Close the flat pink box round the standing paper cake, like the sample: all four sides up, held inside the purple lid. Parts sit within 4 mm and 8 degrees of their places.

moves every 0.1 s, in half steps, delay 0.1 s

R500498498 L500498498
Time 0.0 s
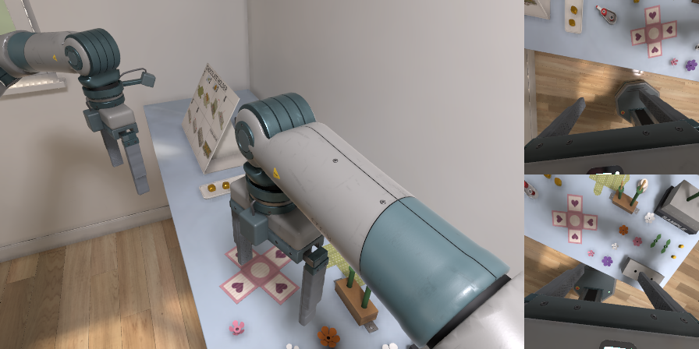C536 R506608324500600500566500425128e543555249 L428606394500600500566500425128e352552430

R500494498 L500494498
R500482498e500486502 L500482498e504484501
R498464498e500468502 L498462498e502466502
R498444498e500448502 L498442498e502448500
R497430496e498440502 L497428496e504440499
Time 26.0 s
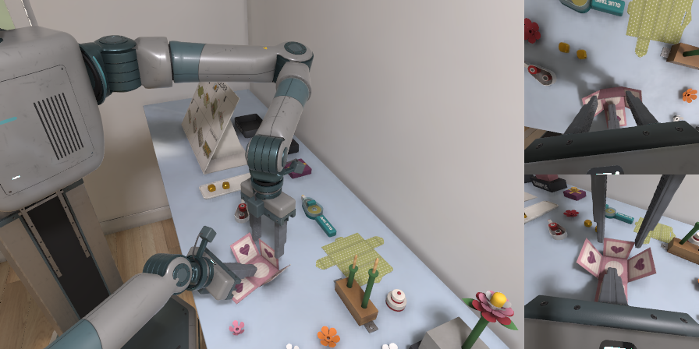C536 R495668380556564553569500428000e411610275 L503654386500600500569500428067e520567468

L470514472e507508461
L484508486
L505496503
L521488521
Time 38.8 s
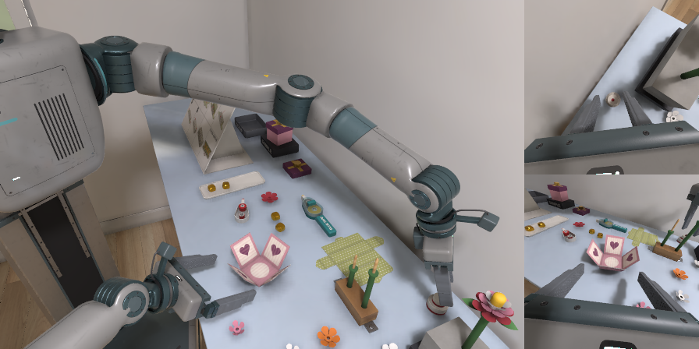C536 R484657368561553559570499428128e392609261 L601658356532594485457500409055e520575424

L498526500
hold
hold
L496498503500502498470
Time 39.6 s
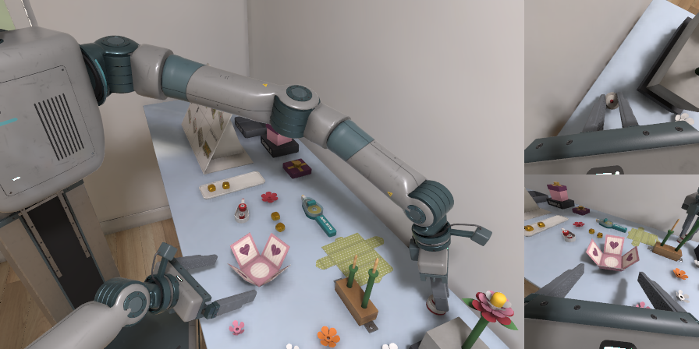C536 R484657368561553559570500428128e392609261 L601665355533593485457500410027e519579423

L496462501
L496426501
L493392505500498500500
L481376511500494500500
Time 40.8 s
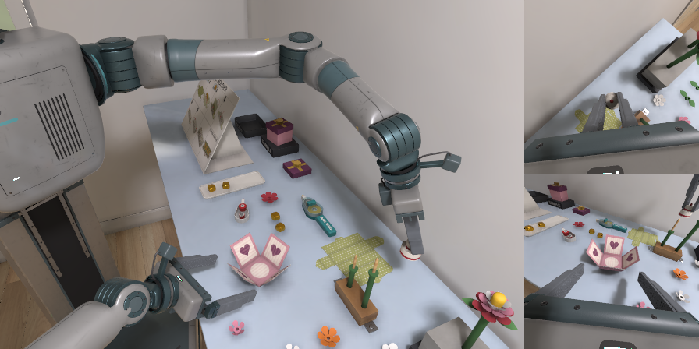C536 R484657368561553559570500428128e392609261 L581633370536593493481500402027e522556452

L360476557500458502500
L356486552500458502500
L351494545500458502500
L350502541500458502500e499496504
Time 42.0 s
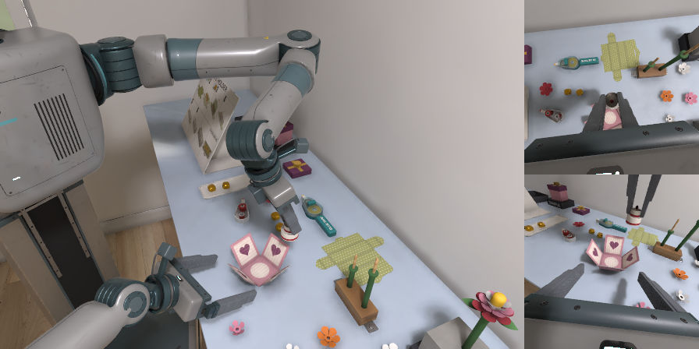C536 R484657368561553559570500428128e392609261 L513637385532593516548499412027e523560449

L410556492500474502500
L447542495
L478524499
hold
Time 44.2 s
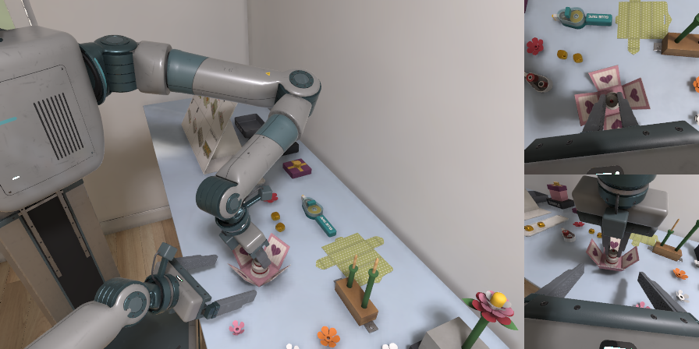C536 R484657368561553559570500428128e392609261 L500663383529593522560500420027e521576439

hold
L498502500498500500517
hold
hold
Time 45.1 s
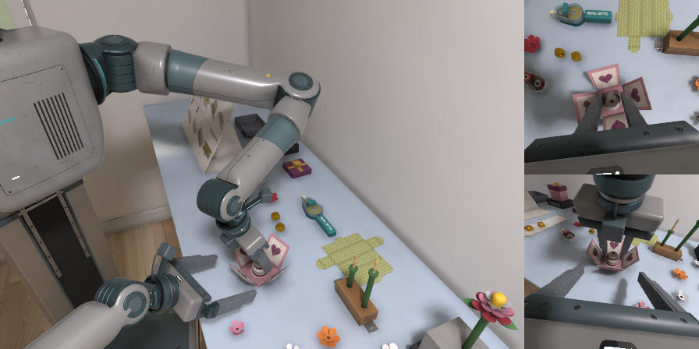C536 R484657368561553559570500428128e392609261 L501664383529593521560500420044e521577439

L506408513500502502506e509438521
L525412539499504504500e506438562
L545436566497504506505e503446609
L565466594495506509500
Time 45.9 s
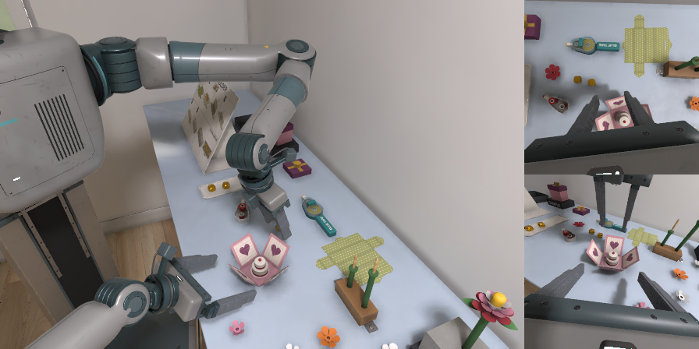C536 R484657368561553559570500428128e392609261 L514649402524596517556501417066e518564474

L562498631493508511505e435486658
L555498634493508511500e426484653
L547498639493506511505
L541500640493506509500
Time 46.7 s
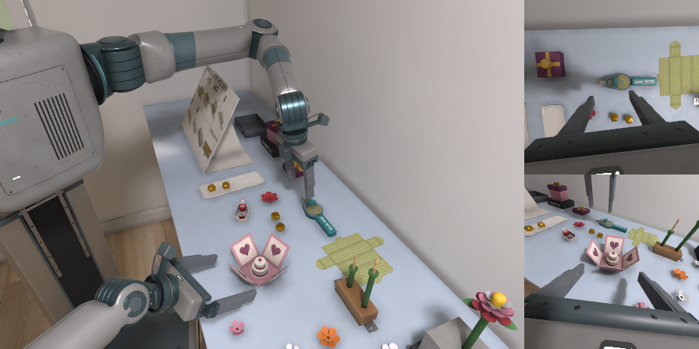C536 R484657368561553559570500428128e392609261 L529649442514599509549501413082e496561515

L512498648493508511506
L504498647493508511500
L496498648495508511505
L492498646495508511500e407498559
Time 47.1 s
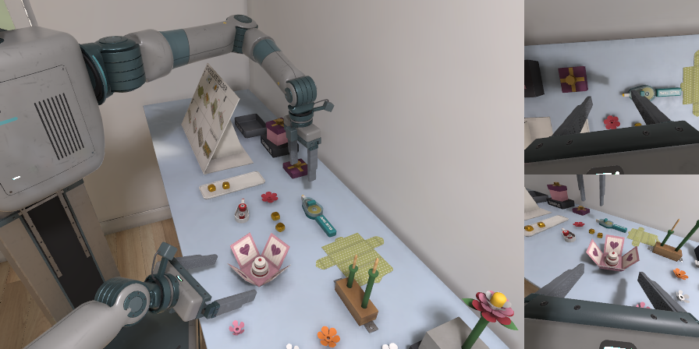C536 R484657368561553559570500428128e392608261 L532649464507600504546500411093e480560529

L489502645495506511500e414504552
L488524623495506509500
L489548594
L491554556
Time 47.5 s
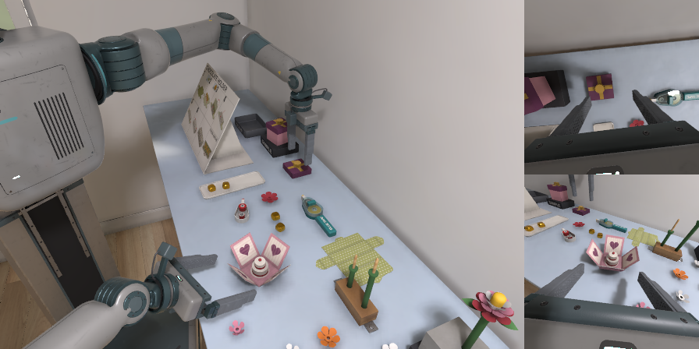C536 R484657368561553559570499428128e392608261 L531650487502600501542500409098e467561538

L496542529500502502503
L497522510
L498508502500500500500
hold
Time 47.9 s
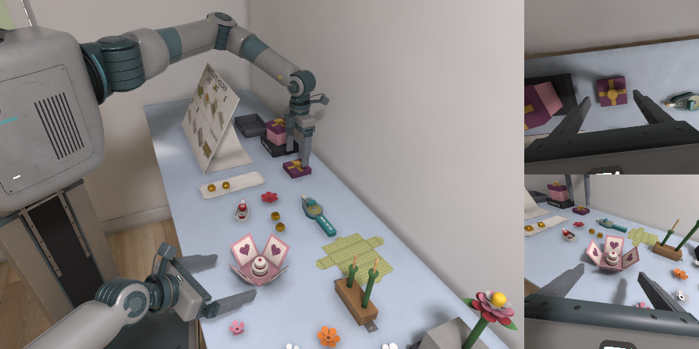C536 R484657368561553559570500428128e392608261 L531658494500600500541500409101e465561539

hold
hold
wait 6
R519518524
R542538545502502500500 L498502498
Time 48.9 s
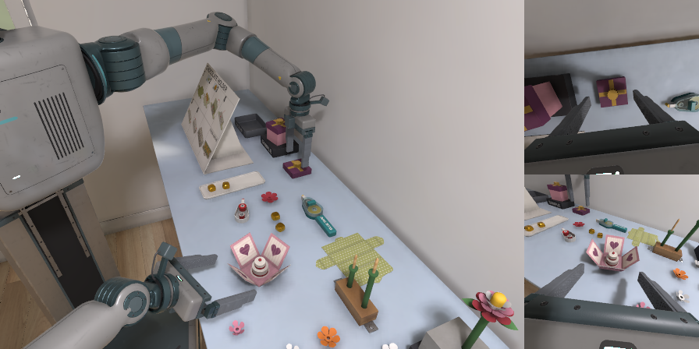C536 R484658368561553559570499428128e392609262 L531658494500600500541500409101e465561539

R559552563 L499532496
R563554562 L503562495500502500500
R549542548 L504566497
R531528532 L502550498
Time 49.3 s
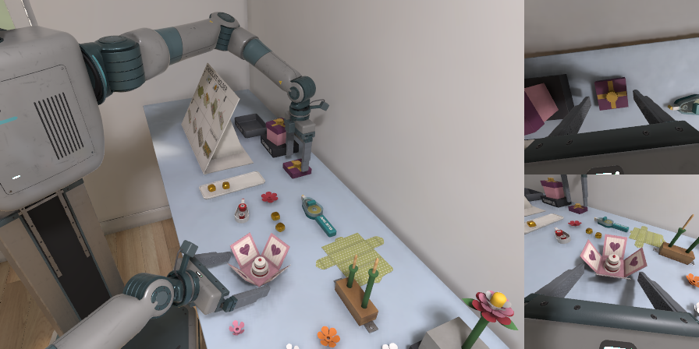C536 R494666377561553559569500428128e401616272 L531665493500600500541500409101e468561537

R514512516 L498526498
hold
hold
L498500500500500500474
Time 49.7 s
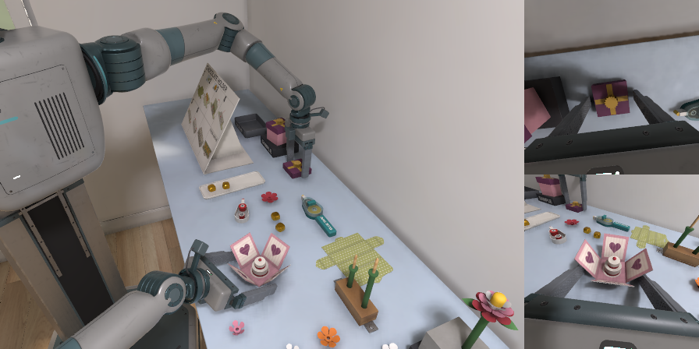C536 R496667380562552559569500428128e402617274 L531668493500600500540500408101e470561536

hold
hold
hold
R498498500500500500496 L496492501
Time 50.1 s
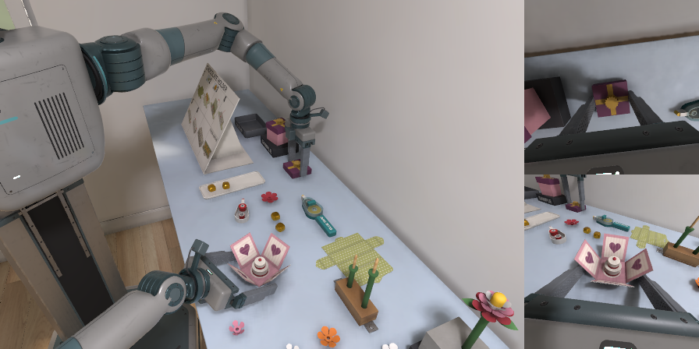C536 R496668380562553559569500428128e402617274 L532669493500600500540500408076e470561536

R498496500 L496464501
R498492500500500500489 L496430499
R496490499 L497398492e470500516
R496488499500500500490 L493386481500498500500e476502513
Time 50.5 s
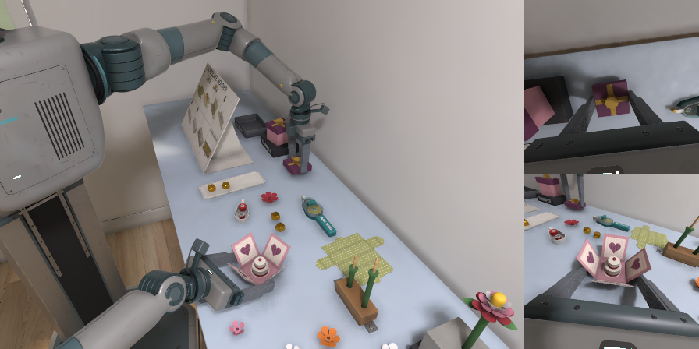C536 R496667380561553559569500428113e403617274 L531663493500600500540500408076e468560537

R496490499500500500486 L488400453498496502500
R498490500500500500490 L479426422497492506500
R498494500500500500490 L473456391495490509500
R500494500500500500490 L468478369493488511500
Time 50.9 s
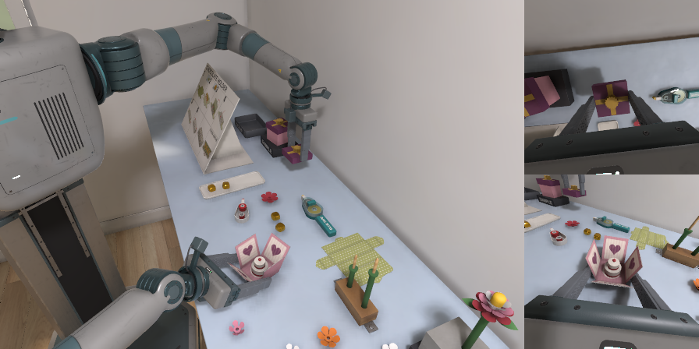C536 R496666380561553559569500428089e403616274 L529648483498600499543499410076e467560538

R498496498500500500490 L463490360493486511500
R498496498500500500490 L462496354493486511500
R498498498500500500490 L462496352493486509500
R498498500500500500490 L461496350491486511500
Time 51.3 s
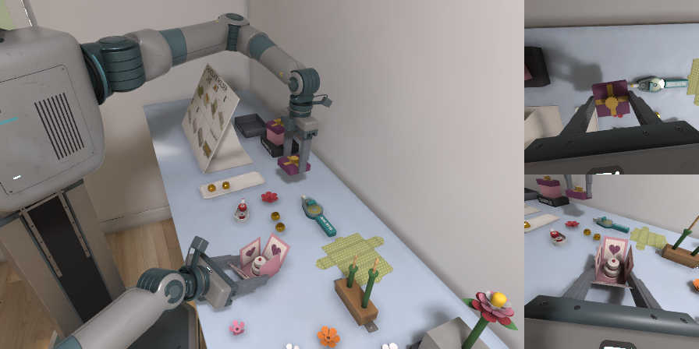C536 R496666380561553559569500428069e403616274 L525647464493600496549499413076e476560533

L461496350491486511500
L464496352491486511500e584500424
L463496350491486509500e584498418
L462496352491486509500e583496412
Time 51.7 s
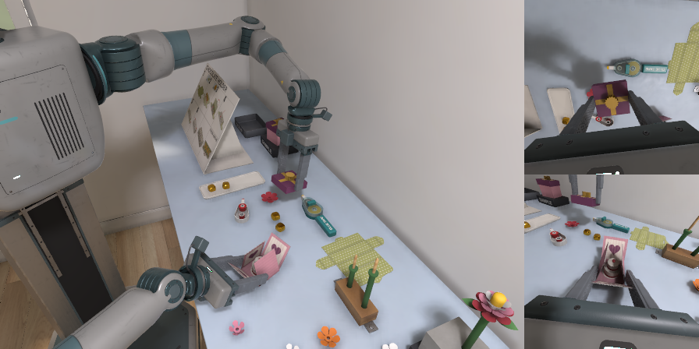C536 R496666380561553559569500428067e403616274 L520647441488599491555499417076e488561523

R496498499500500500508 L462496352491486509500
L462496352491486511500
L462496352491486511500
R498498500 L464496352491484511500
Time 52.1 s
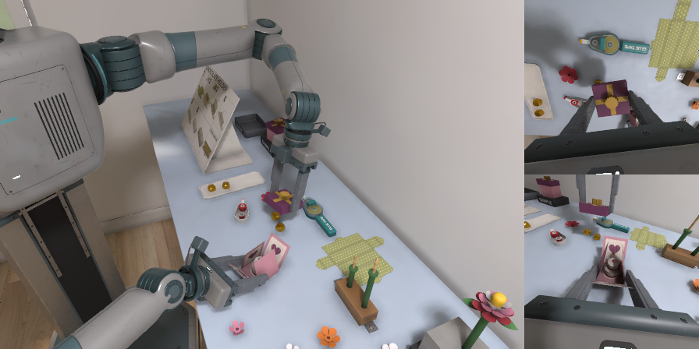C536 R496666379561553559569501428067e403616274 L515647418484598486562499421076e501560509

L464498352493486511500e566504390
L465500361493486509500
L474506399495490507500
L482510442
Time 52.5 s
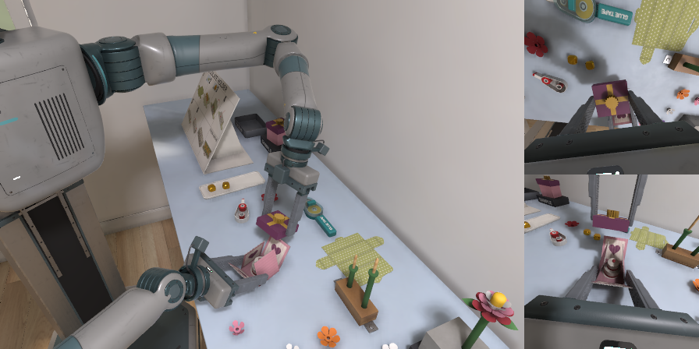C536 R496666380561553559569501428067e403616274 L510647396480596482568500426076e511561492

L491510477
hold
hold
hold
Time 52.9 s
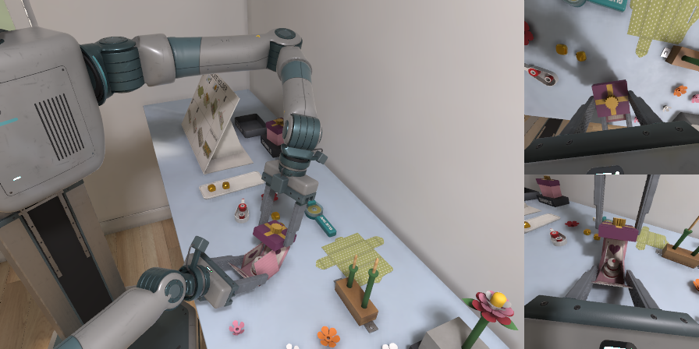C536 R496666380561553559569501428067e403616274 L508649391479596480569500428076e514562486

hold
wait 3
R496498499
hold
hold
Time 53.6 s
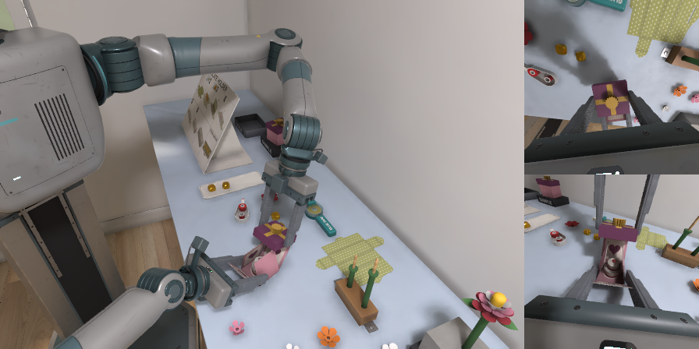C536 R496666379561553559569501428067e403616274 L508649391479596480569500427076e514562486

L494512497
L489526493498500500500
L480524485496500503500
L472512476493500505500
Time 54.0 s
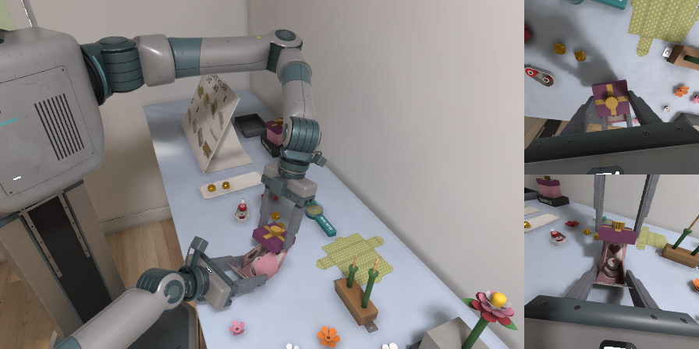C536 R496666379561553559569501428067e403616273 L508651391478596480569500427076e514563486

L465500468489500510500
L463496469487500512500
L470498474489500512500
L479502483
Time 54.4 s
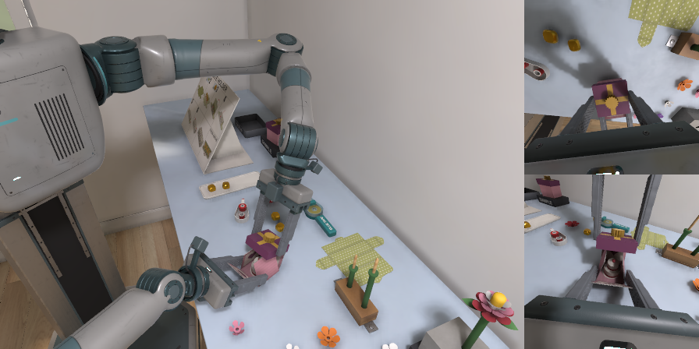C536 R496666379561553559569501428067e403616273 L503652386473593474569500428076e514566485

L489506491
hold
hold
L498500500
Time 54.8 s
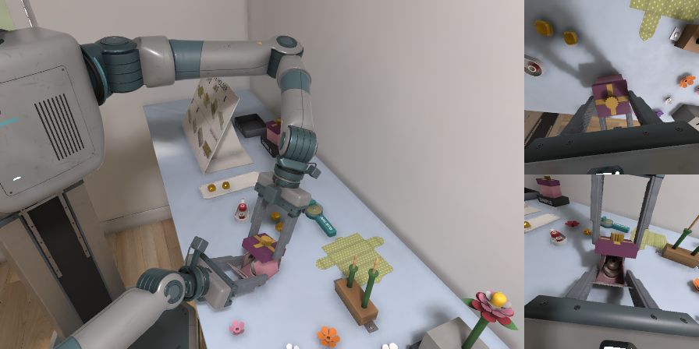C536 R496666379561553559569500428067e403616273 L502653385472592473569500428076e514567484

hold
hold
R498498500500500500517
hold
hold
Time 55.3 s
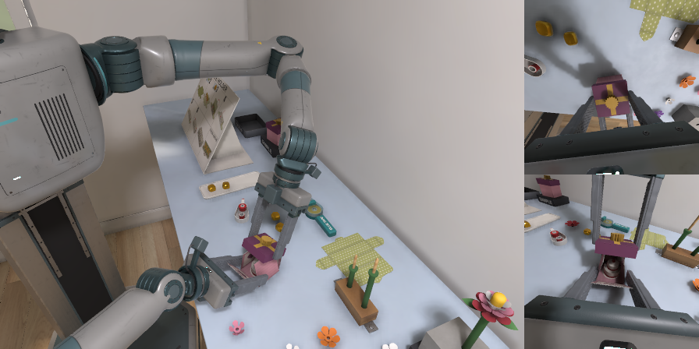C536 R496666379561553559569500428084e403616274 L502653385472592473569500428076e514567484

hold
R486496490 L496498499
R468496472
R447492453
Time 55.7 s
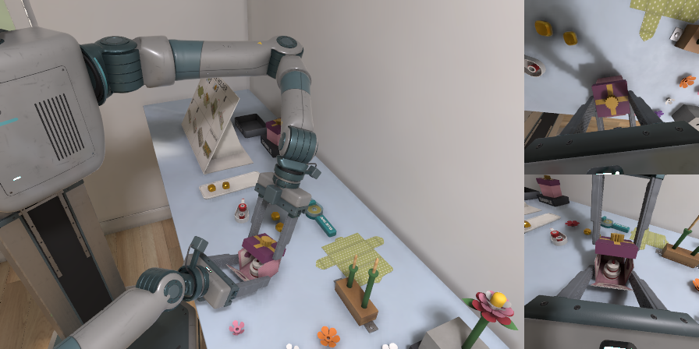C536 R495666379561553559569500428084e403616273 L502653385472592473569500428076e514567484

R433486440
R433482438
R440484446
R454488462
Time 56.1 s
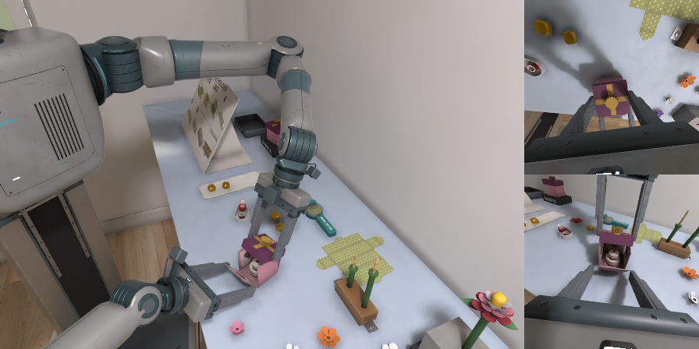C536 R486664370561553558569500427084e394614266 L501653385472592473569500427076e514567484

R473492477
hold
hold
R496498499500500500472
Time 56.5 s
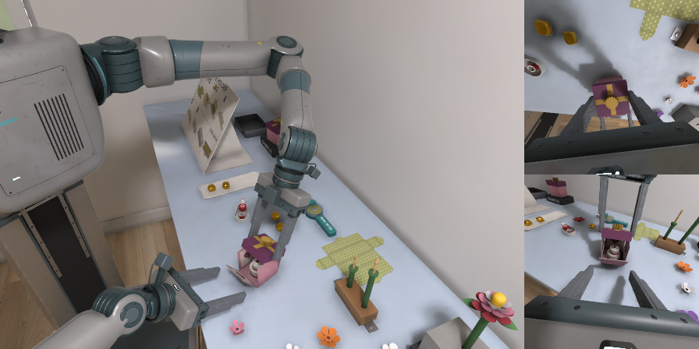C536 R482663366561553559569500428084e389612262 L501653385472592473569500428076e514567484

L498498500
hold
hold
R505502507
R519508520
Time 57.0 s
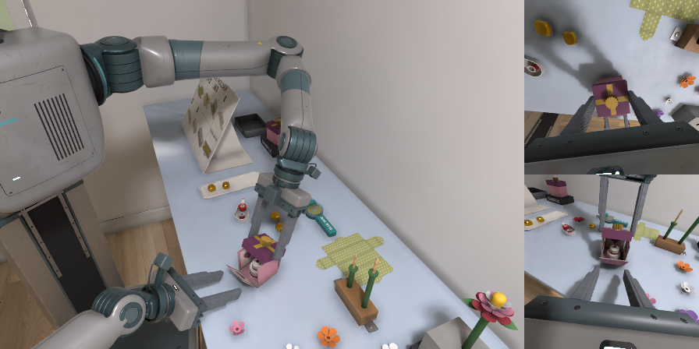C536 R482663366561553559569500428056e388612261 L502653385472592473569500428076e514567484

R530508530
R535504534 L496498499
R533496532 L495498497
R530492530 L491498495
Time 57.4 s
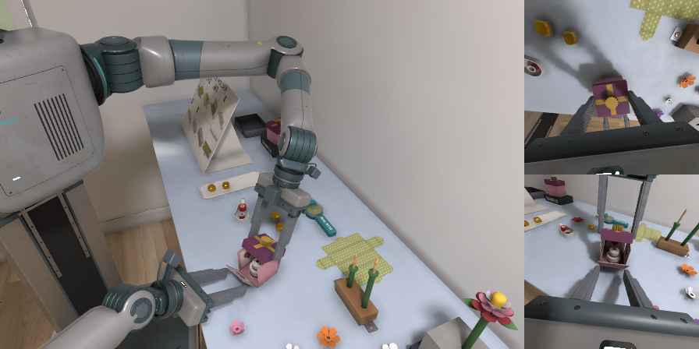C536 R485664370561553559569500428056e392614265 L502653385472592473569500428076e514567484

R526490527 L491498491
R521490523 L489496491
R516494516 L489498491500500498500
L489498491502500498500
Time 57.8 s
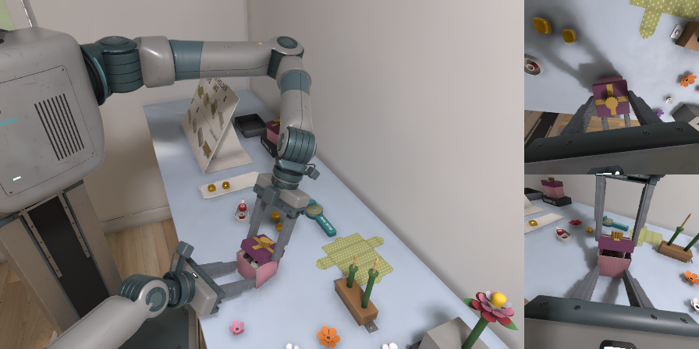C536 R490663374561553559569500428056e398614268 L501653384472592473569500427076e515567484

R503498506 L491500493505500493500
L491502493512500486500
L491504493518500481500e519484447
R498498500 L491506495523500477500
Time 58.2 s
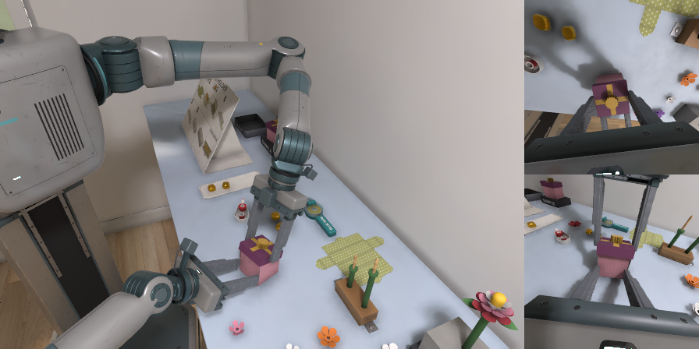C536 R491663376561553559569500428056e399614269 L499654383475594477569500427076e516566479

R496498499 L493508495525500474500
R493498495 L494508497526500472500
R486498490 L495510497524500470500
R477498479 L496510499524500472500
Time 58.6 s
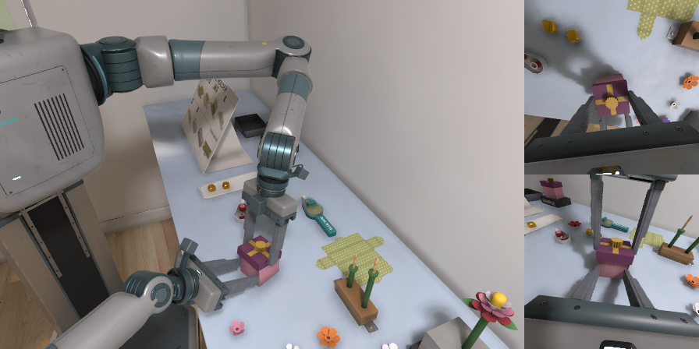C536 R491663375561553559569500428056e399614269 L499655382487598488569500428076e519564471

R459492463 L498508498519500477500
R438484444 L498506498
R419474426
R410468417
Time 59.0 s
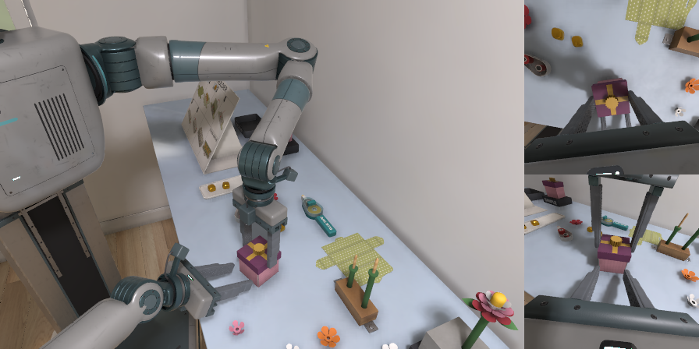C536 R485662369561553558569500427056e390612262 L499656382500600499569500427077e521563460

R420472428
R447482453
R473490477
hold
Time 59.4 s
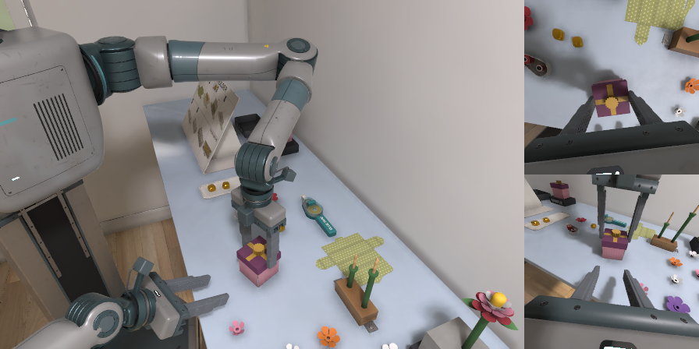C536 R474658359562553558569500427056e380607255 L499656382500600500569500427077e521563460

hold
hold
L498502500500500500523
hold
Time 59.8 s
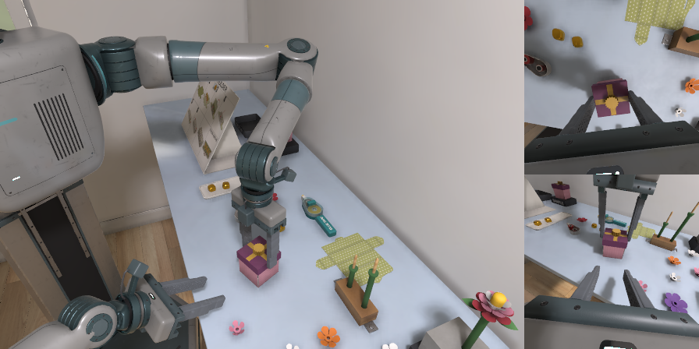C536 R473658358561553559569500428056e379606254 L499656382500600500569500427077e521563460

hold
hold
L496494501
L496472501
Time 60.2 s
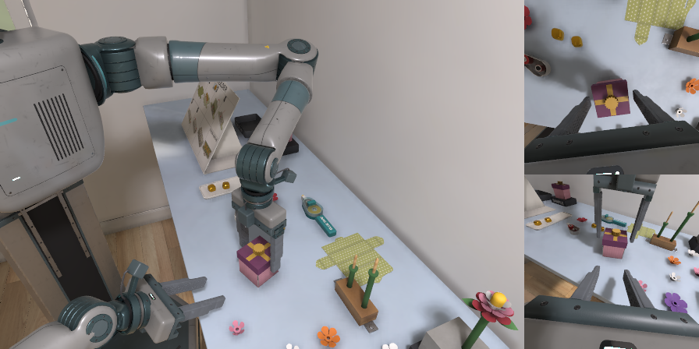C536 R473658358561553559569500428056e379606254 L499657382500600500569500427100e521563460

L498442500
Re502496500 L498410500e499446506
L498386500
L496374501
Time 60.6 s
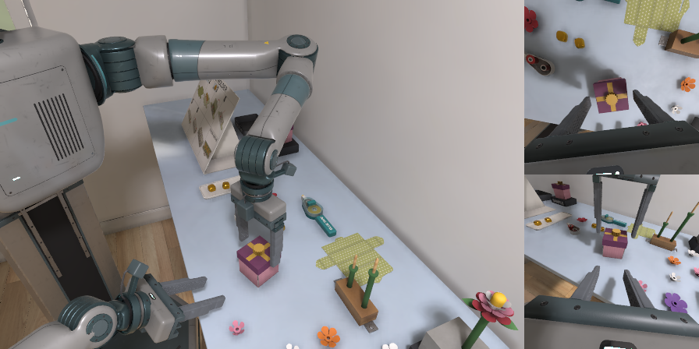C536 R473658358561553559569500428056e379606254 L499650382500600500569500427100e521560461

L496374501
L498406500
hold
hold
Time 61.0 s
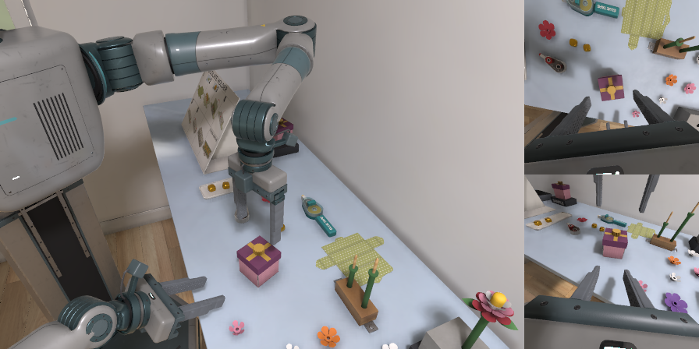C536 R473658358561553559569500428056e379606254 L498632382500600499569499427100e521549463

L498492500
hold
hold
hold
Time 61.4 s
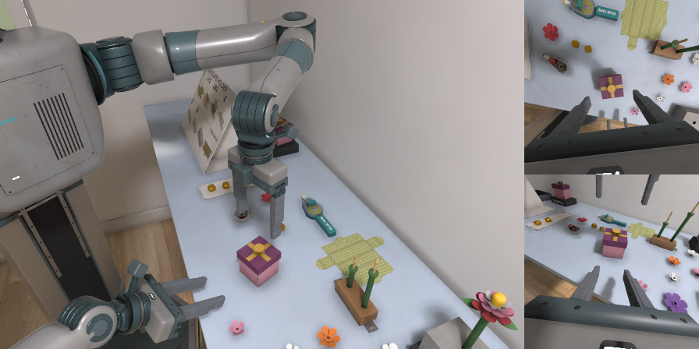C536 R473658358561553559569500428056e379606254 L498629382500600500569500427100e521548463

hold
hold
L498500502
hold
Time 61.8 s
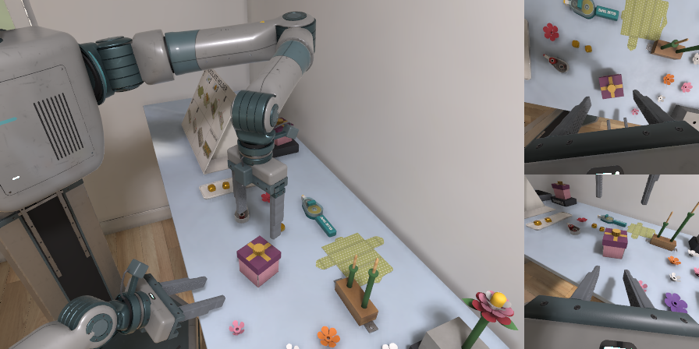C536 R473658358561553559569500428056e379606254 L498629382500600500569500427100e520548463

hold
hold
hold
hold
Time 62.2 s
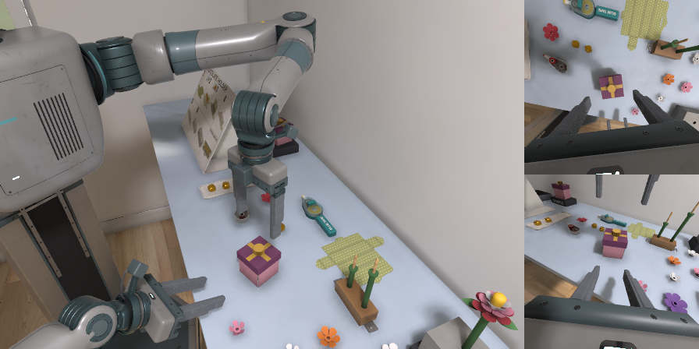C536 R473658358561553559569500428056e379606254 L498629382500600500569500427100e520548463

done
